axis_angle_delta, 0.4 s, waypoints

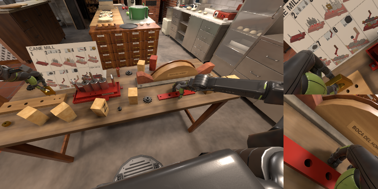R 473 -364 814, 0 0 -100, 100 -1 0, 60, tips 15 9 124, 24 85 125, 6 84 125, -10 41 66, -22 39 60. L 608 441 933, 1 1 -100, -100 1 -1, 0, tips 15 -35 124, 16 -57 125, 6 -44 64, -10 -41 57, -22 -41 52. Base. Camera 98 -17 1318, 64 -15 -76, -23 -97 0

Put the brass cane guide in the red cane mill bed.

right position: -0.1 0.0 -0.2; rotation: 0.54 0.84 -0.06 0.3; gripper: 6.1; thumb: 0.0 0.0 0.0; index: 0.0 -0.1 0.0; middle: 0.0 0.2 0.0; ring: 0.0 0.0 0.0; little: 0.0 0.0 -0.1
left position: -0.3 -4.9 7.3; rotation: 0.69 0.61 -0.40 0.1; gripper: 0.0; thumb: 0.2 -1.5 -0.5; index: 0.2 1.6 -0.6; middle: 0.0 -0.1 -0.2; ring: -0.1 -0.2 -0.2; little: 0.0 0.0 -0.1
base: 0.0 0.0 0.0
